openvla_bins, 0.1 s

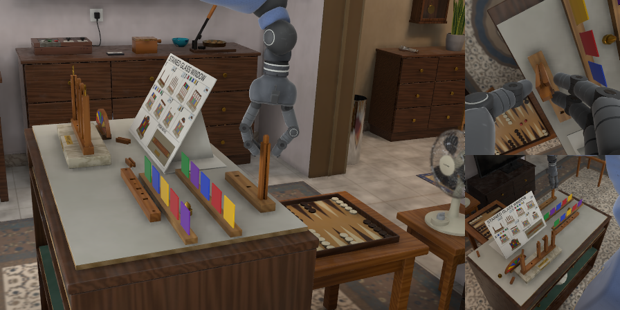R 82 -19 1378, -10 95 31, -99 -12 5, 28, tips 0 -26 177, 15 25 178, -15 24 178. Base. Camera 610, 4 -94 -34

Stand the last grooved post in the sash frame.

128 135 131 128 128 128 47 128 128 128 128 128 128 128 128 128 128 128 128
